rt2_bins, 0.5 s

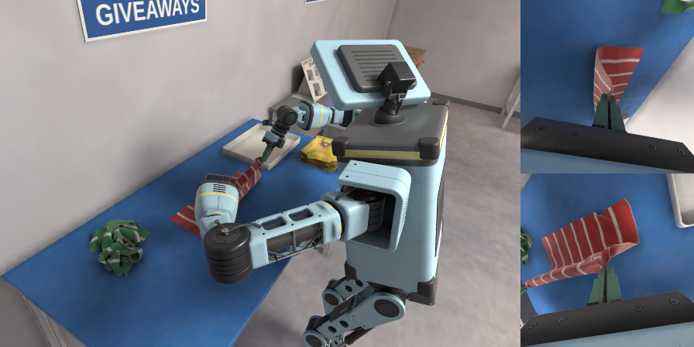R 519 -178 954, 22 37 -90, -9 -91 -40, 2. L 514 201 952, 40 -42 -82, 88 -8 47, 2. Base. Camera -23 922 1694, 37 -74 -56, -87 -50 8

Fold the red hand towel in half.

0 97 128 99 128 140 128 255 95 128 99 128 130 128 255 128 128 128
